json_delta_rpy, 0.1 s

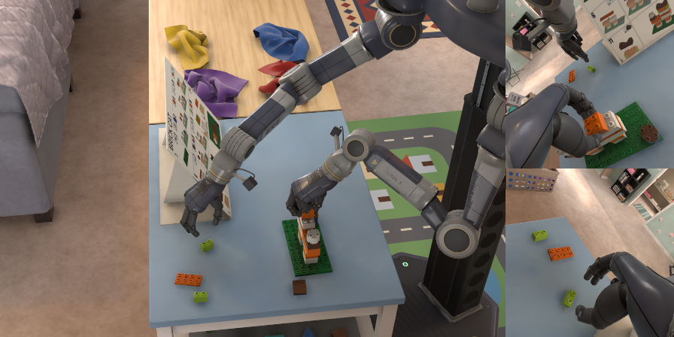R 665 -153 841, 0 1 -100, 100 7 0, 43, tips 15 18 124, 24 76 125, 6 76 126, -10 40 66, -21 39 60. L 432 -48 884, 0 0 -100, -95 33 0, 26, tips 14 -24 124, 23 -65 125, 6 -65 125, -10 -42 56, -22 -42 51. Base. Camera 1122 1008 2138, -34 -66 -66, -89 46 -1

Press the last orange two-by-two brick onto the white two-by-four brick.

{"left": {"position": {"x": 0.1, "y": 0.1, "z": -3.1}, "rotation": {"roll": -0.2, "pitch": -0.2, "yaw": 0.0}, "grip": 0.12}}
